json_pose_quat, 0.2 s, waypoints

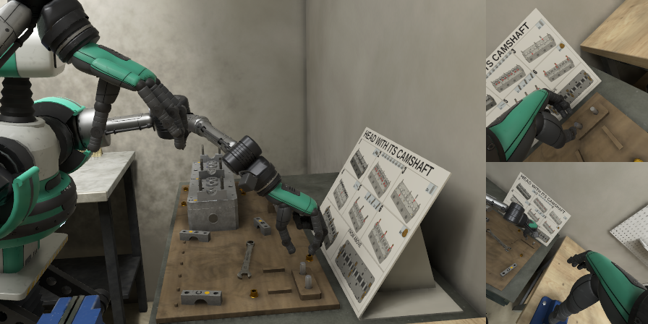R 351 -318 1214, 0 0 -100, 100 1 0, 96, tips 15 -12 123, 21 106 124, 4 106 125, -13 107 122, -28 104 102. L 615 -105 934, 5 -1 -100, -98 17 -5, 25, tips 15 -27 124, 24 -66 125, 6 -67 125, -10 -40 66, -21 -39 60. Base. Camera 465 -941 1341, 5 97 -26, 100 -6 -5
{"right": {"position": [0.351, -0.318, 1.214], "rotation": [0.003, 0.704, 0.710, 0.001], "gripper": 0.096, "thumb": [0.015, -0.012, 0.123], "index": [0.021, 0.106, 0.124], "middle": [0.004, 0.106, 0.125], "ring": [-0.013, 0.107, 0.122], "little": [-0.028, 0.104, 0.102]}, "left": {"position": [0.615, -0.105, 0.934], "rotation": [0.015, -0.645, 0.764, -0.021], "gripper": 0.025, "thumb": [0.015, -0.027, 0.124], "index": [0.024, -0.066, 0.125], "middle": [0.006, -0.067, 0.125], "ring": [-0.010, -0.040, 0.066], "little": [-0.021, -0.039, 0.060]}, "base": [0.000, 0.000, 0.000]}

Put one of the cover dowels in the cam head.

{"right": {"position": [0.351, -0.317, 1.214], "rotation": [0.000, 0.707, 0.707, 0.000]}, "left": {"position": [0.617, -0.104, 0.908], "rotation": [0.016, -0.647, 0.762, -0.022], "index": [0.024, -0.067, 0.126], "ring": [-0.010, -0.040, 0.065]}}
